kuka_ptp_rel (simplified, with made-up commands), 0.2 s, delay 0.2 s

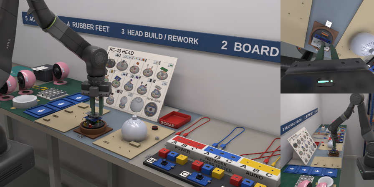R joints 28 30 101 0 49 -46, 394 -250 93, 0 1 -100, 31 -95 -1, 21. Torso joints 435. Base. Camera -630 -959 596, 84 43 -33, 45 -89 1

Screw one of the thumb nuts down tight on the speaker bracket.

PTP_REL {A1 0.11, A2 0.08, A3 -0.08, A4 0.39, A5 0.10, A6 -25.56}
